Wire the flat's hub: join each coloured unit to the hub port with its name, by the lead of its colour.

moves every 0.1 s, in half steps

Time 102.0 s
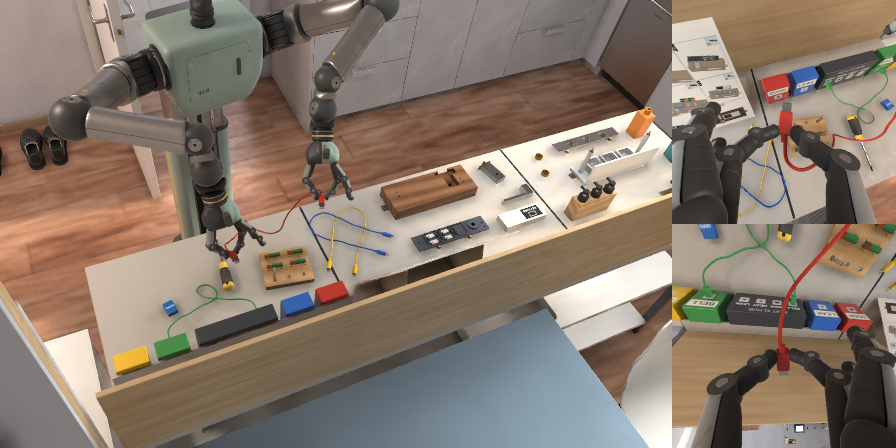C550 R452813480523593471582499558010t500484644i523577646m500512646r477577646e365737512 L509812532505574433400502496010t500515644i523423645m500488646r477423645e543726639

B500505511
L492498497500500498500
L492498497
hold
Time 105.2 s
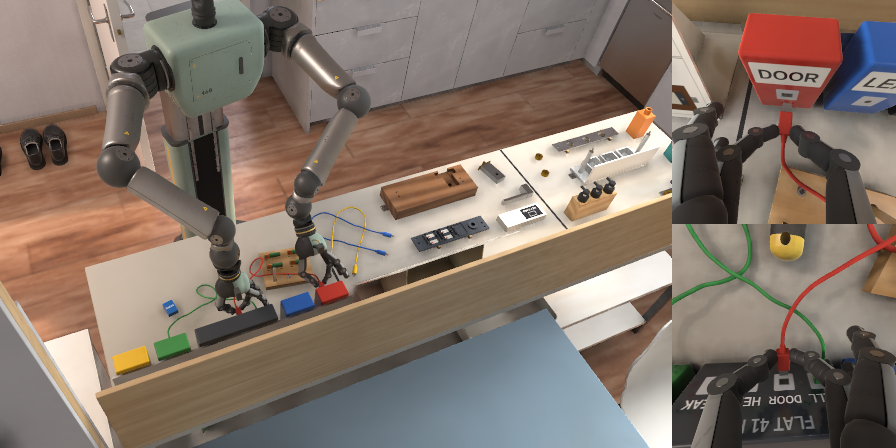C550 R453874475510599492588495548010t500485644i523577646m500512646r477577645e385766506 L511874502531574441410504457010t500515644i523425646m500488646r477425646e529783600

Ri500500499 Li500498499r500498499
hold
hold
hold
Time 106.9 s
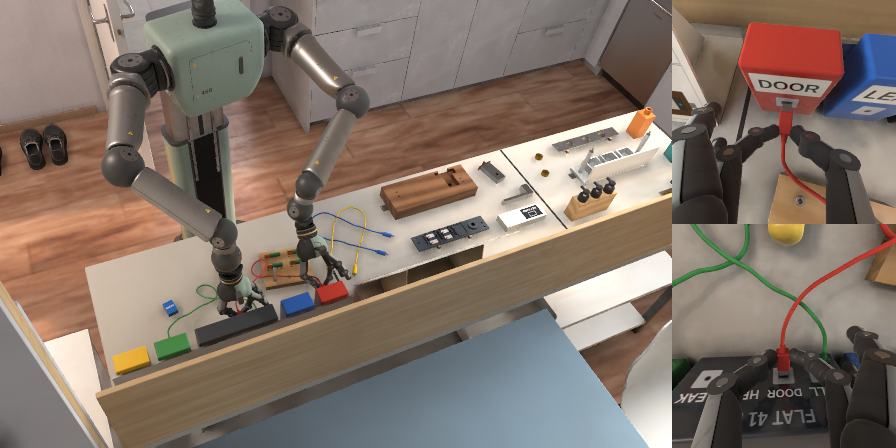C550 R455874472510599491588495548010t500484644i523577645m500512646r477577645e387767506 L512873499531574441410502456010t500515644i523423645m500488646r477423645e528783599

R503498494 L503498496
R503498496 L503498496
Rt500517493i500501500m500473486 L503498496t500482492i500499500m500527485r500499500
Rt500520490m500469482 Lt500478489m500532481
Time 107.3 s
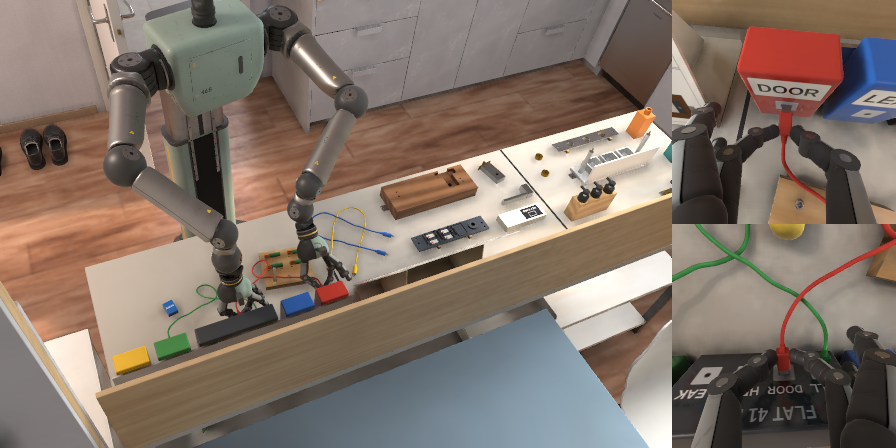C550 R455874471510599491588496548010t500484644i523577645m500512646r477577645e389767507 L512873498531574441410502456010t500515644i523423645m500488645r477423645e527784598

Rt500524488m500464478 Lt500475487m500536477
Rt500526486m500461474 Lt500472485m500539473
Rt500529484m500457469 Lt500470482m500543468
Rt500532481m500454464 L504498498t500469481m500545466
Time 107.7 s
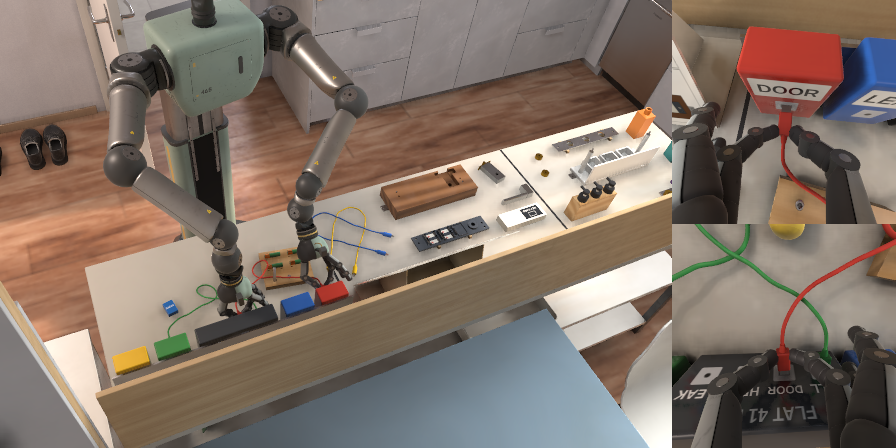C550 R455874471510599491588496548009t500485644i523578645m500512646r477577645e389767507 L512873498531574441410502456009t500515644i523422645m500488645r477422645e527784598

L505498493500500498500
Rt500531481 L507498491
L507498489
L508498487
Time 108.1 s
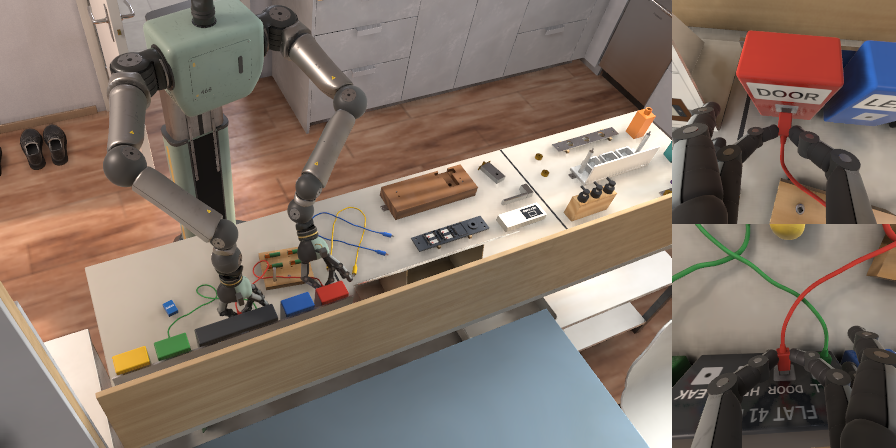C550 R455874471510599491588496548009t500486643i523578645m500512646r477577645e389767507 L513873497532574441410503456009t500514643i523422645m500488645r477422645e526784597

L508498487
L510498485
L510498483
L512498480
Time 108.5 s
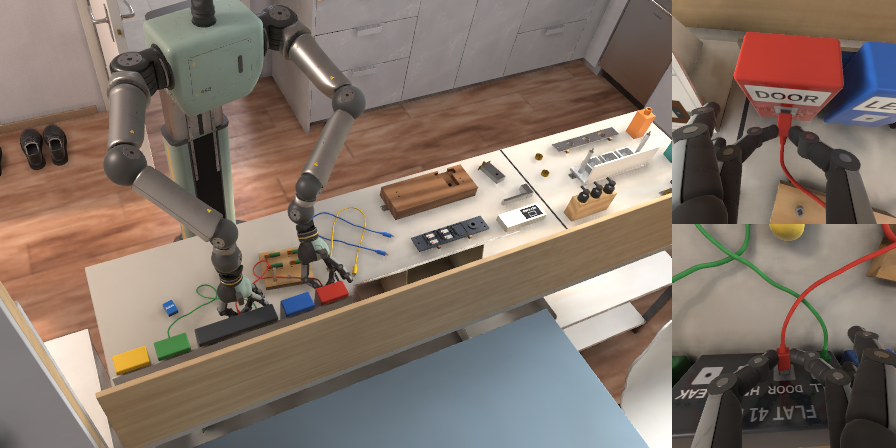C550 R455874471510599491588496548009t500486643i523578645m500512646r477577645e389767507 L513873497532575441410504456008t500514643i523422645m500487645r477422645e525784597

L513498478
L515498474
L513500476
L515496476
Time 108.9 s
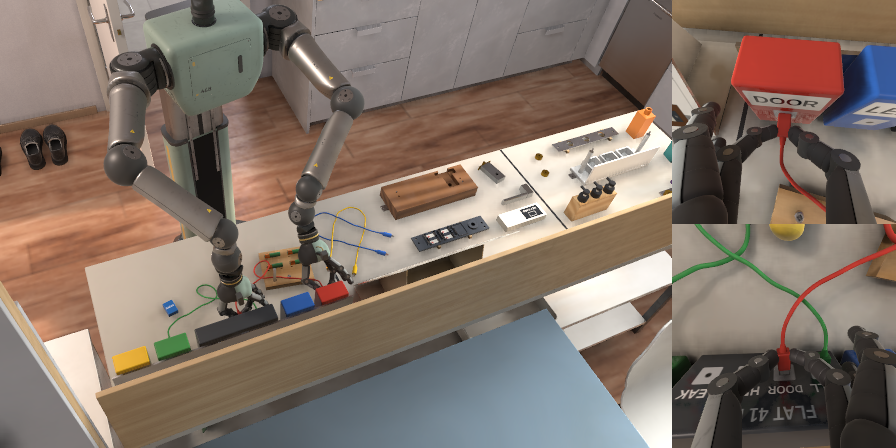C550 R455874471510599491588496548008t500486643i523578645m500512646r477577645e389767507 L513874495532575442410504456008t500513643i523422645m500487645r477422645e524784596

hold
hold
hold
R505504495
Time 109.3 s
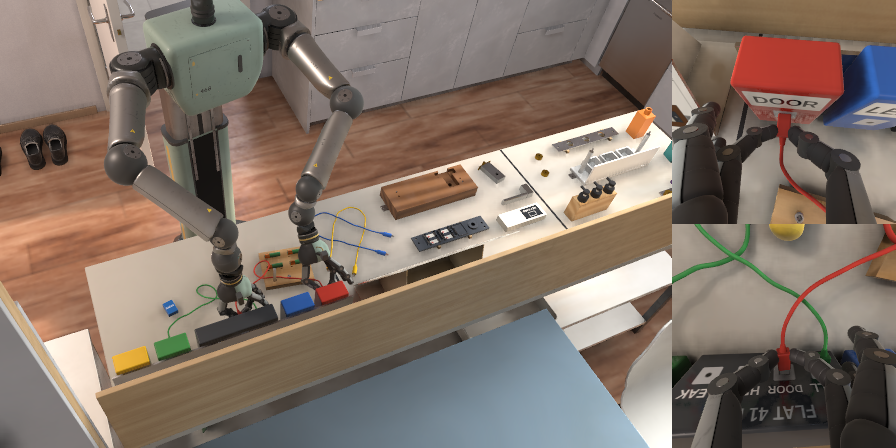C550 R455874471510599491588496548008t500486643i523578645m500512646r477577645e389767507 L513874495531575442410504456008t500513643i523422645m500487645r477422645e524784596

R507504493502498500500
R511504489
R513502488500498498500
R513502488
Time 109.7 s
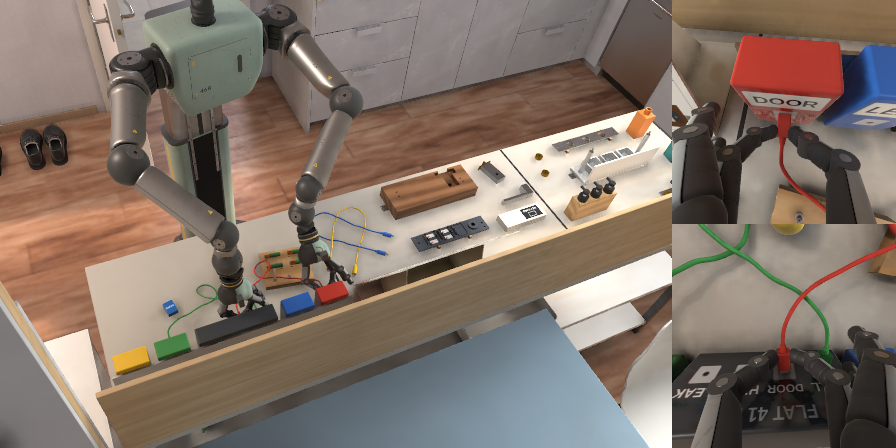C550 R455874470510599492587495548008t500486643i523578645m500512646r477577645e391768507 L513874495532575442410504456008t500513642i523422645m500487645r477422645e524784596

R511500489
R512500486
R514500484
R512502484
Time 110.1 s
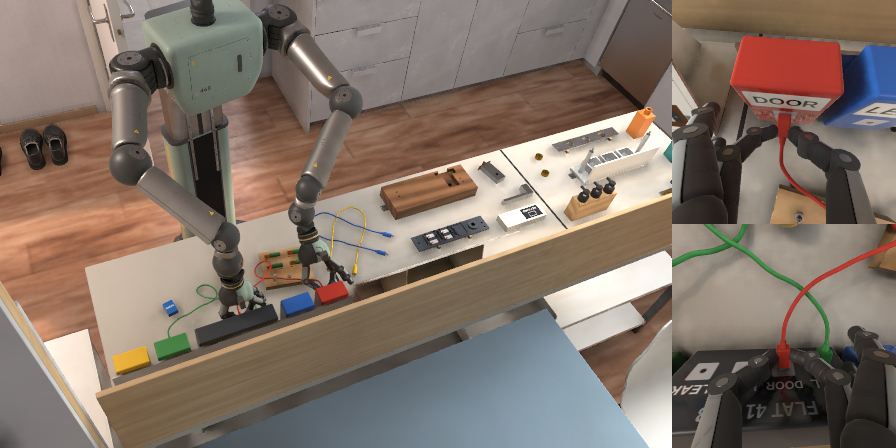C550 R456874469510599492587495548009t500486643i523578645m500512646r477577645e392769507 L513874495532575442410504456008t500513642i523422645m500487645r477422645e524784596

R512500482
R514500480
R513500478
R515500476
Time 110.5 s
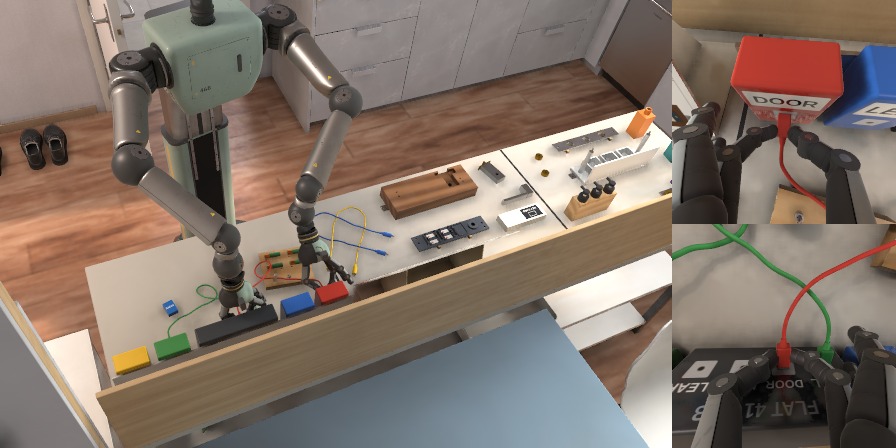C550 R456874468510599493586495550009t500486643i523578645m500512646r477578644e393769507 L513873495532575442410504456008t500513642i523422645m500487645r477422645e524784596

R517500476
R517498476
hold
hold
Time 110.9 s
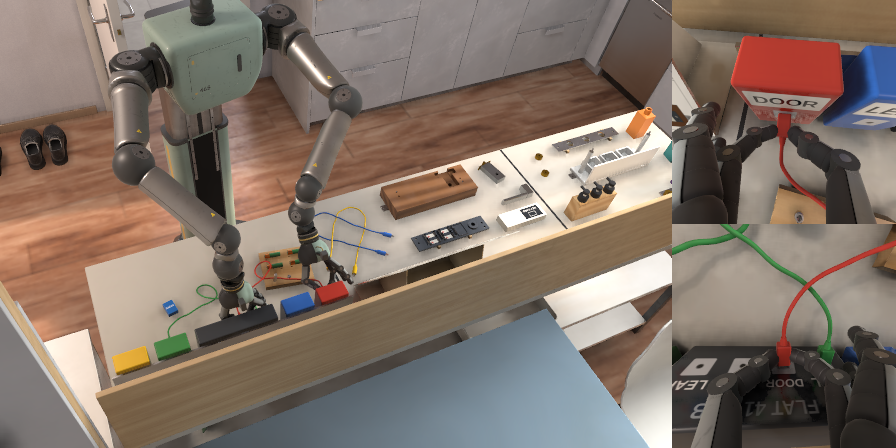C550 R456874468510599493585495552009t500486643i523578645m500512646r477578644e394769508 L513873495532575442410504456008t500513642i523422645m500487645r477422645e524784596

hold
hold
R512500484e510492501
R507502493e500492500
R506502497
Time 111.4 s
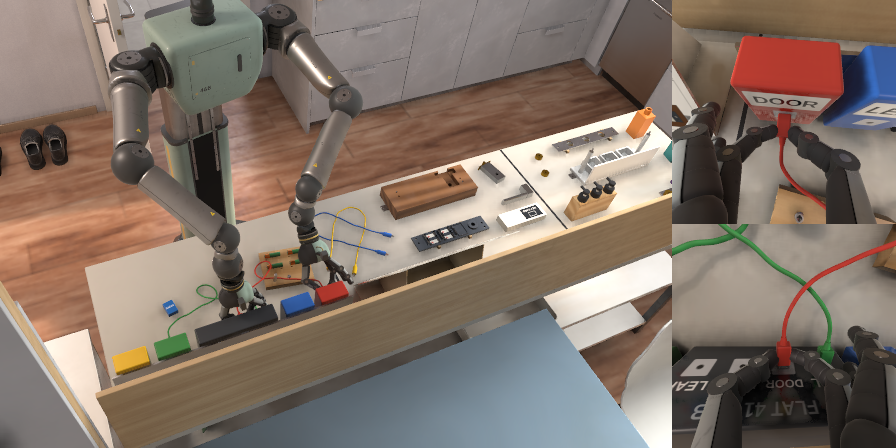C550 R456875468511599492586495551009t500486643i523578645m500512646r477578644e393768507 L513874495532575442410504456008t500513642i523422645m500487645r477422645e524784596

R504502500t500524487m500462475
R504502500t500509497m500485494
Rt500499500m500500501
Rm500501500
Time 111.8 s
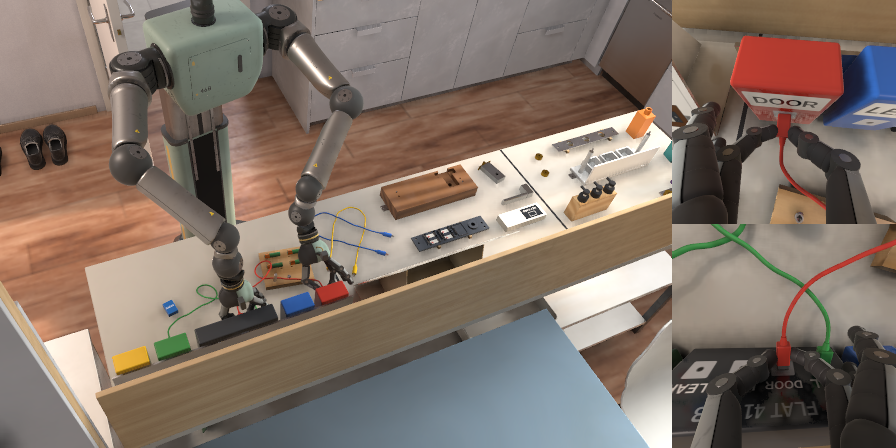C550 R456875468511599492586495550012t500484644i523578645m500514647r477577645e392768507 L513874495531575442410504456008t500513642i523422645m500487645r477422645e524784596

Rt500500499
Rt500500499m500500499r500501500
Rt500498499i500503499m500503499r500504498
Rt500497500m500504499r500505498
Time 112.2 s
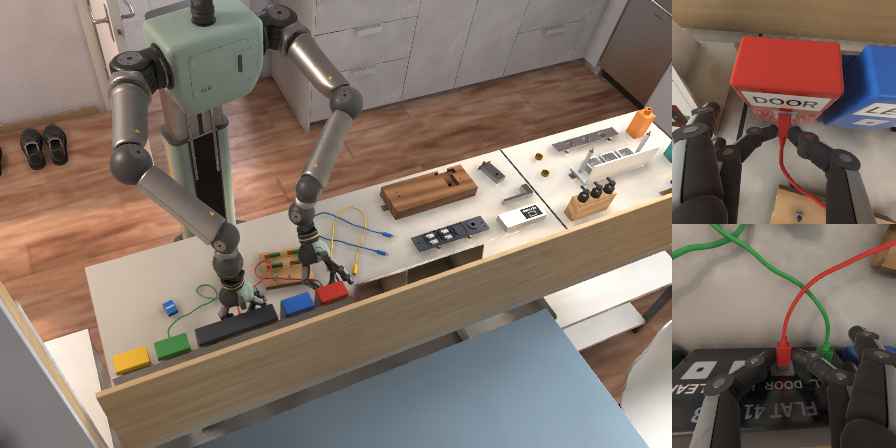C550 R456875468511599492587495550016t500482643i523579644m500516646r477578645e392768507 L513874495531575442410504456008t500513642i523422645m500487645r477422645e524784596

Rt500497500r500505497
Rt500499500m500502500r500506497
R502502498t500501500
R501502506501502496500t500502500r500506497
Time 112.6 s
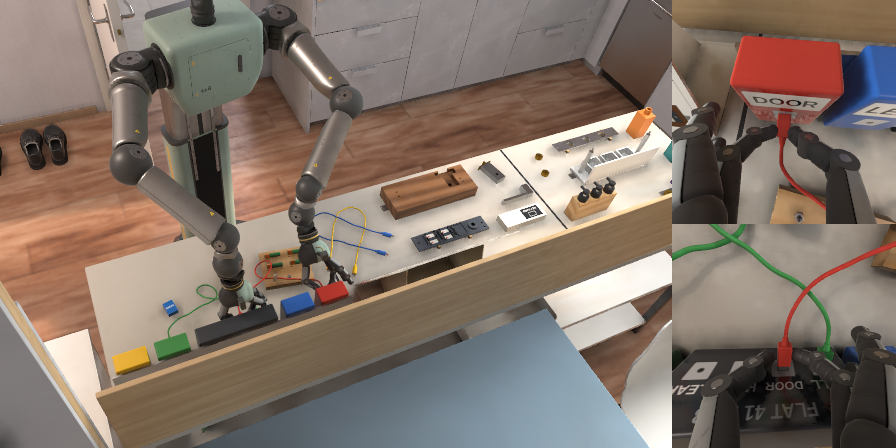C550 R456875469511599492587494550020t500481643i523581644m500518646r477581643e392768507 L513874495531575442410504456008t500513642i523422645m500487645r477422645e524784596

R498502516503502492500
R494502519505502491500i500502499 L515496478496498499500
R494502517505502489500i500503498r500501500
R495502511505500489500
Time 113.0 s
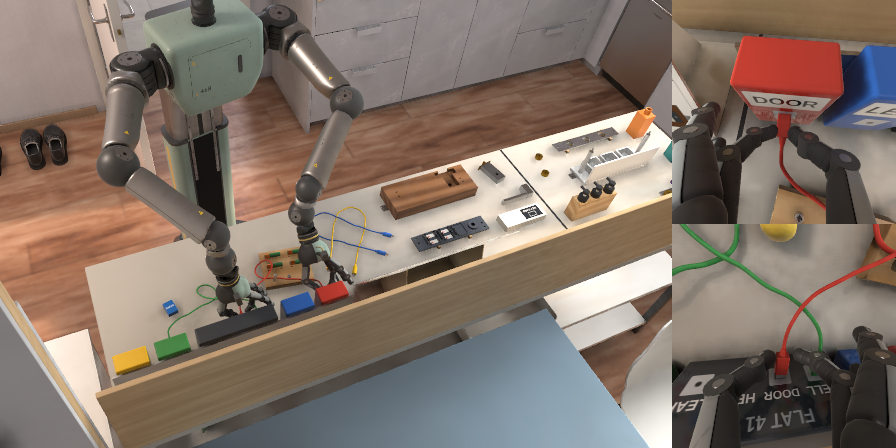C550 R455875473518598494587487548019t500482644i523583643m500518646r477585641e385768506 L513874495532575442410504456008t500513642i523422645m500487645r477422645e524784596

R497500506505500491500r500499501
R500500502t500499501i500508496m500501501r500506497
Rt500498501i500510494r500510494
Ri500511493m500501500r500512492
